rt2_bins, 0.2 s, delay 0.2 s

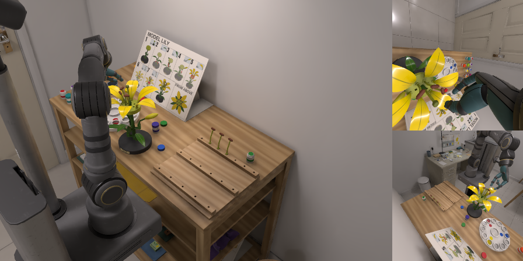R 360 348 319, 70 -15 -70, -22 88 -42, 6, tips 18 24 105, 18 57 106, 5 28 64. Base. Camera -238 -669 1022, 54 55 -64, 71 -70 0

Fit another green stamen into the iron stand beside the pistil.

0 151 98 118 123 127 88 237 128 128 128 128 128 128 128 128 128 128 128 128
